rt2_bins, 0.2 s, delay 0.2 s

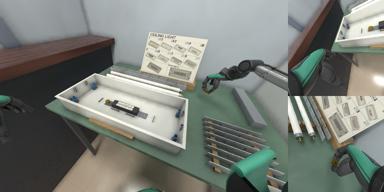R 479 -573 96, -4 -1 -100, 100 -8 -4, 18, tips 16 31 124, 23 63 125, 6 65 125, -10 41 57, -22 42 52. L 460 285 141, 0 0 -100, -100 0 0, 96, tips 15 12 123, 21 -106 124, 4 -106 125, -13 -107 122, -28 -104 102. Base. Head -19 31. Camera 164 -29 435, 70 -28 -65, -32 -95 6

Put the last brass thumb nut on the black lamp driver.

0 130 158 134 129 129 182 248 128 128 128 128 128 128 128 128 128 128 129 127 128 128 128 128 128 128 128 128 128 0 128 128 128 128 128 128 128 128 128 128 128 128 128 128 128 128 128 128 128 128
